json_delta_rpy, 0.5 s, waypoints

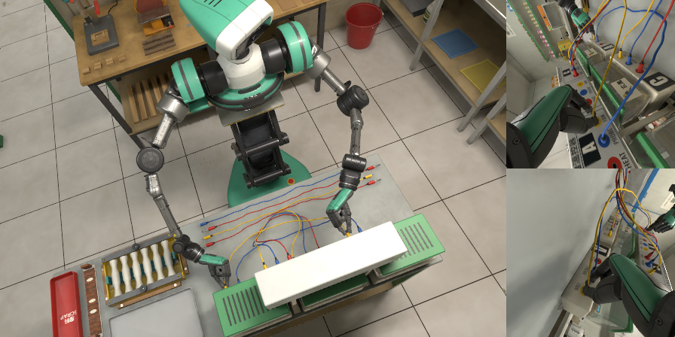R 649 -339 50, 91 -3 -41, 0 100 -7, 0, tips 16 37 125, 16 54 126, 7 45 64, -10 42 58, -22 41 52. L 668 118 241, 91 2 -41, 0 100 6, 0, tips 16 -39 125, 16 -55 126, 7 -45 64, -10 -42 58, -22 -41 53. Base. Camera 927 -149 1370, -46 4 -88, 33 94 -12

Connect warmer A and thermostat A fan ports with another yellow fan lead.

{"right": {"position": {"x": -2.9, "y": -1.7, "z": -0.7}, "rotation": {"roll": 0.0, "pitch": -0.2, "yaw": -0.5}, "thumb": {"thumb_x": -0.5, "thumb_y": 9.2, "thumb_z": -2.5}, "index": {"index_x": 1.4, "index_y": -9.7, "index_z": -2.9}, "middle": {"middle_x": 0.0, "middle_y": -0.9, "middle_z": 3.8}, "ring": {"ring_x": 0.0, "ring_y": 0.0, "ring_z": 2.0}, "little": {"little_x": 0.5, "little_y": -1.0, "little_z": 1.5}}, "left": {"position": {"x": -3.2, "y": 2.2, "z": -1.8}, "rotation": {"roll": 0.0, "pitch": -0.2, "yaw": 0.3}, "thumb": {"thumb_x": 0.6, "thumb_y": -16.9, "thumb_z": -6.9}, "index": {"index_x": 2.6, "index_y": 18.7, "index_z": -7.2}, "middle": {"middle_x": 0.0, "middle_y": 0.5, "middle_z": 0.4}, "ring": {"ring_x": 0.0, "ring_y": -0.6, "ring_z": -0.6}, "little": {"little_x": 0.0, "little_y": -1.0, "little_z": -1.0}}, "base": {"forward": 1.2, "left": -0.1, "turn_left": 0.0}}
